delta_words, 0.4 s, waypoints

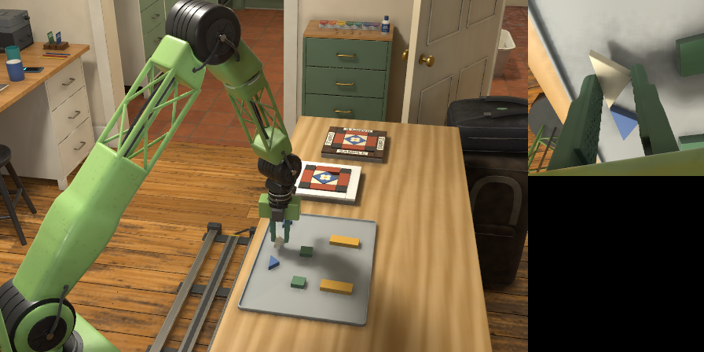R 34 1032 1462, 0 100 0, 98 0 -17, 27. Base. Camera 1886, -1 49 87, 100 1 0

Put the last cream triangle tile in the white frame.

R right 67 up 40 away 131 ccw 14 close 4 B500500500
